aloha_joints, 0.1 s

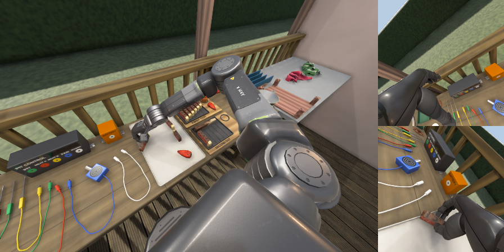R joints 96 40 -124 100 -126 28 -131, 507 -130 51, 0 0 -100, 80 60 0, 13, tips 16 33 124, 24 61 125, 6 61 125, -10 40 59, -21 40 53. L joints 96 36 -48 86 61 -106 35, 559 234 441, 0 0 -100, -100 0 0, 96, tips 15 12 123, 21 -106 124, 4 -106 125, -13 -107 122, -28 -104 102. Torso joints 283. Base. Head -41 47. Camera 77 -52 610, 48 -45 -76, -65 -76 3
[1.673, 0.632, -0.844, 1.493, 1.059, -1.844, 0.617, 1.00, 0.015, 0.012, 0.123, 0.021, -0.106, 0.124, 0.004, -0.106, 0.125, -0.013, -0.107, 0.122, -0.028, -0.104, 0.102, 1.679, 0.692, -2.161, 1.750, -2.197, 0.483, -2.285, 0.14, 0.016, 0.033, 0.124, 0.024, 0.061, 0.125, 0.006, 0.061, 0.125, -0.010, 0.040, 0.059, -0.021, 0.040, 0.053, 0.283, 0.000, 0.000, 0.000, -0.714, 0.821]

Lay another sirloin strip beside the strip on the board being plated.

[1.673, 0.632, -0.844, 1.494, 1.059, -1.844, 0.617, 1.00, 0.015, 0.012, 0.123, 0.021, -0.106, 0.124, 0.004, -0.106, 0.125, -0.013, -0.107, 0.122, -0.028, -0.104, 0.102, 1.703, 0.697, -2.165, 1.763, -2.170, 0.490, -2.299, 0.00, 0.016, 0.042, 0.122, 0.023, 0.056, 0.124, 0.006, 0.057, 0.124, -0.010, 0.041, 0.057, -0.021, 0.041, 0.052, 0.283, 0.000, 0.000, 0.000, -0.712, 0.821]
